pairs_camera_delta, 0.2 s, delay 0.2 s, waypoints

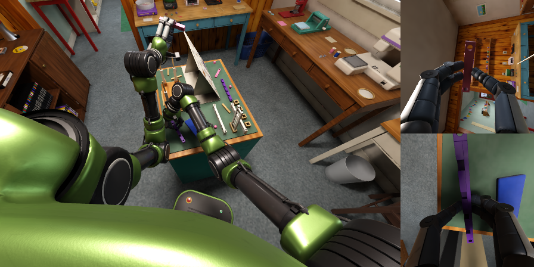R -140 -41 782, -2 48 88, 86 -44 26, 11, tips 0 -15 145, 12 13 147, -12 13 147. L -113 -416 542, 35 -93 14, -7 12 99, 12, tips 0 15 145, 12 -13 146, -12 -13 146. Base. Camera 735, 0 -49 -87

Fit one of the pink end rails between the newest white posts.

R: position x=+73 y=+55 z=-51 rotation rx=+4.2 ry=-0.8 rz=+13.8 grip=-11 thumb thumb_x=+0 thumb_y=+10 thumb_z=-4 index index_x=+0 index_y=-6 index_z=-2 middle middle_x=+0 middle_y=-8 middle_z=-3 | L: position x=+1 y=+0 z=+0 rotation rx=+0.0 ry=-0.1 rz=+0.0 grip=-12 thumb thumb_x=+0 thumb_y=-8 thumb_z=-3 index index_x=+0 index_y=+5 index_z=-2 middle middle_x=+0 middle_y=+6 middle_z=-2 | base forward=+0 left=+1 turn_left=+0.0
